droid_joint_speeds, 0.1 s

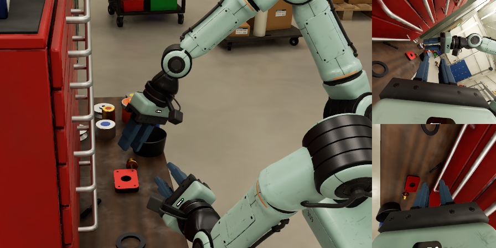R joints -24 14 -36 111 -3 20 44, 426 -272 173, 46 3 -89, 74 54 40, 28. L joints 6 39 12 117 95 61 60, 367 -74 208, 22 -97 1, -66 -14 74, 27. Torso joints 277. Camera 509 815 794, -17 -87 -46, -98 17 5

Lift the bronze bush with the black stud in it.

[0.62, 0.06, 0.46, -0.11, 0.79, 0.09, -0.33, 0.54, 0.00, 0.00, 0.00, 0.00, 0.00, 0.00, 0.00, 0.71, 0.000]
